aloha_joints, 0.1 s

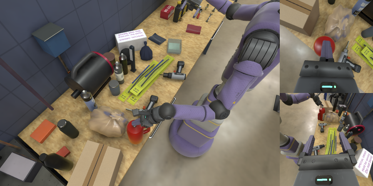R joints 51 38 -24 80 -60 89 -79, 385 -109 425, -6 96 -27, 96 14 26, 68. L joints -5 28 41 89 -154 54 0, 299 506 212, 60 45 -66, 60 -80 0, 0. Torso joints 499. Camera 119 706 880, 32 -44 -84, -81 -58 -1
[-0.083, 0.489, 0.723, 1.559, -2.685, 0.942, -0.006, 0.00, 0.884, 0.661, -0.418, 1.393, -1.052, 1.546, -1.379, 1.00, 0.499]

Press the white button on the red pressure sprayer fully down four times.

[-0.064, 0.494, 0.701, 1.491, -2.683, 0.935, -0.016, 0.00, 0.889, 0.659, -0.420, 1.394, -1.054, 1.544, -1.373, 1.00, 0.498]
